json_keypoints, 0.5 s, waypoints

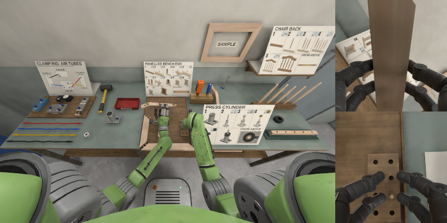R 498 -140 67, 41 0 -91, -1 -100 0, 16, tips 19 -16 146, 18 16 147, -18 16 146, -18 -16 146. L 592 48 166, 98 13 15, -6 -53 84, 37, tips 19 25 146, 18 -28 146, -18 -28 146, -18 25 145. Base. Head 0 54. Camera 105 0 780, 59 0 -81, 0 -100 0
{"right": {"points": [449.2, -140.0, 177.2, 498.0, -121.6, 67.6, 497.8, -157.8, 67.4], "thumb": [18.5, -16.1, 146.4], "index": [18.4, 16.0, 146.6], "middle": [-18.4, 15.8, 146.4], "ring": [-18.4, -15.9, 146.1]}, "left": {"points": [474.1, 33.4, 147.9, 590.0, 33.3, 189.8, 593.5, 63.5, 141.9], "thumb": [19.2, 25.2, 145.8], "index": [18.4, -27.6, 146.0], "middle": [-18.4, -27.5, 146.3], "ring": [-18.4, 25.2, 145.1]}, "base": [0.0, 0.0, 0.000], "head": [0.001, 0.944]}

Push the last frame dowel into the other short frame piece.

{"right": {"points": [448.5, -139.5, 160.8, 497.2, -122.2, 51.0, 497.0, -158.0, 51.1], "thumb": [18.5, -16.2, 146.4], "middle": [-18.4, 15.9, 146.2], "ring": [-18.4, -15.7, 145.9]}, "left": {"points": [474.0, 33.3, 148.2, 590.4, 37.1, 183.9, 592.9, 59.4, 148.6], "thumb": [19.2, -8.7, 129.9], "index": [17.4, 22.4, 116.9], "middle": [-19.4, 23.5, 118.3], "ring": [-19.4, -21.8, 116.1]}, "head": [0.002, 0.943]}
